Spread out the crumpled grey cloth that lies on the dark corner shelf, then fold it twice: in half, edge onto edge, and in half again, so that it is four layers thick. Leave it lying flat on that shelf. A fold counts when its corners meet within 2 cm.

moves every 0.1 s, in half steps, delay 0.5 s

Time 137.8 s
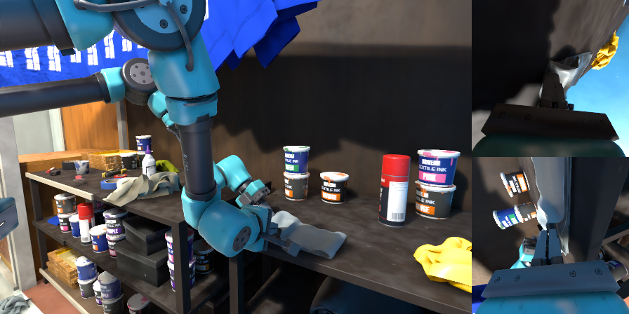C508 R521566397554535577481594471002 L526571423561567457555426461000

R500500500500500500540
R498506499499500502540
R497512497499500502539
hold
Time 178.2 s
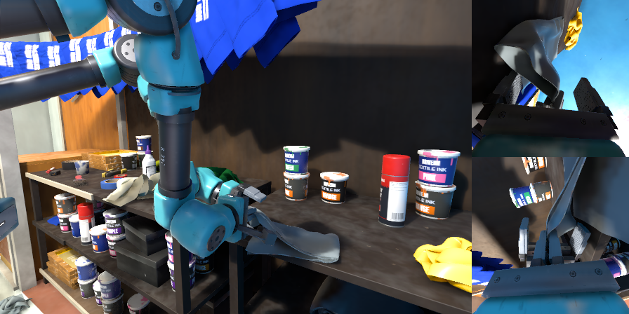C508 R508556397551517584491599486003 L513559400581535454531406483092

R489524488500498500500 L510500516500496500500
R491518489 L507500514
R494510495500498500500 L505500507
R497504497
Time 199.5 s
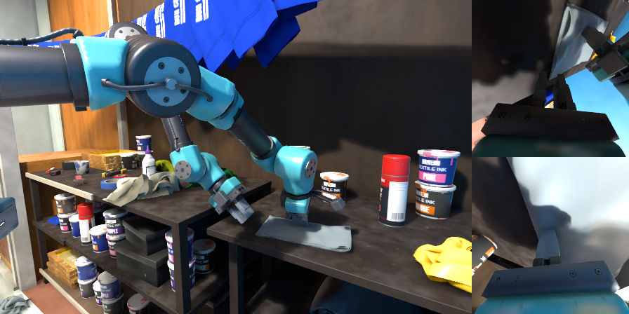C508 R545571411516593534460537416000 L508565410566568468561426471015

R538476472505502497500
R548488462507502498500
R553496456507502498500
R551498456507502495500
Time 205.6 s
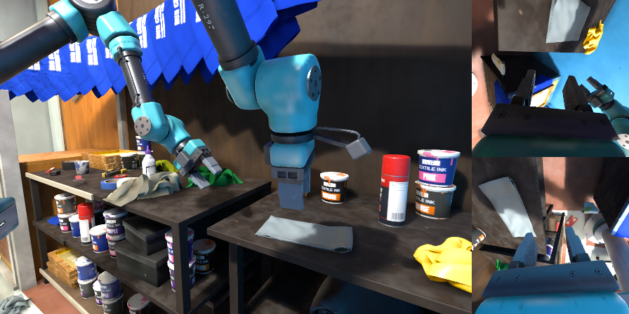C508 R525533353510597520455522413050 L484537411566568468561426471050

hold
hold
hold
hold
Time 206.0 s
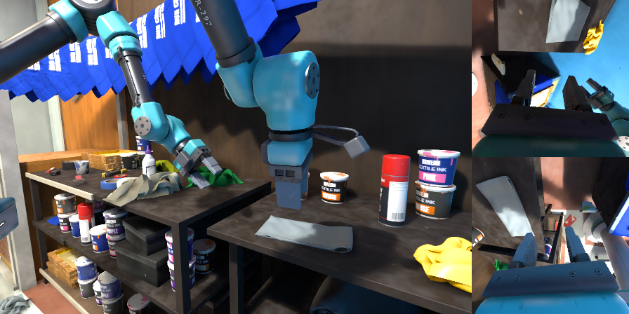C508 R524533353510598519455521413050 L484537411566568468561426471050

hold
hold
hold
hold
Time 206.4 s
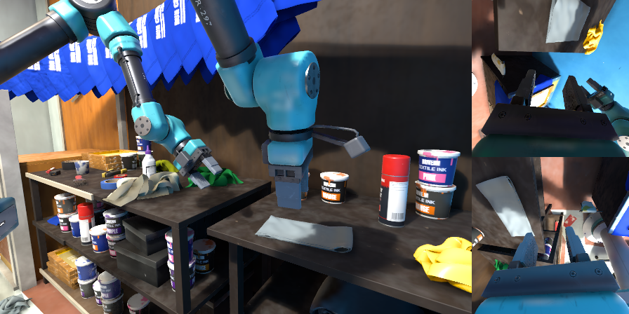C508 R524533353510598519455521413050 L484537411566568468561426471050

hold
hold
hold
hold
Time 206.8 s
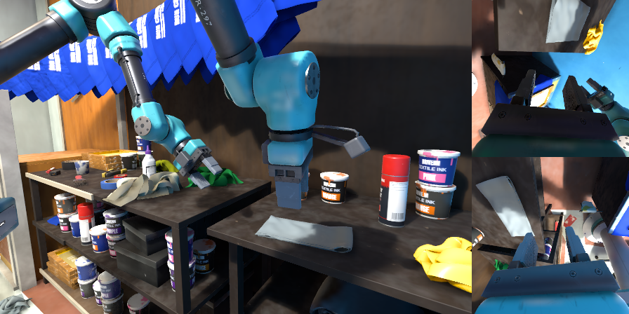C508 R524533353510598519455521413050 L484537411566568468561426471050

done
